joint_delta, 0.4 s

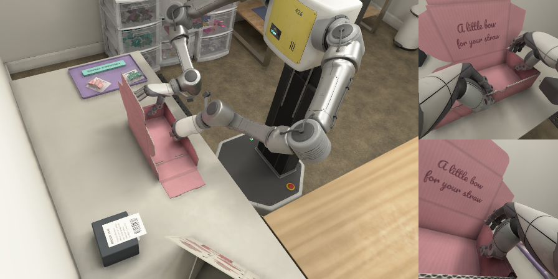R joints 46 38 -87 101 -23 -84 123, 655 -121 64, 58 2 -81, 78 -31 55, 52, tips 14 20 134, 25 91 135, 7 85 135, -11 88 131. L joints 60 48 -96 112 15 -40 118, 566 25 52, -13 -47 -87, -99 11 8, 0, tips 17 -40 133, 25 -53 134, 6 -54 133, -11 -54 130. Torso joints 768. Base. Camera 1047 842 1095, -41 -52 -75, -86 50 11

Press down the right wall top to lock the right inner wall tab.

R511506498528496469495503t499495500i500496501m500502500r500501500 L502503498509504491500501t500501500i501500500m500499500r500499500 T499 B500500500
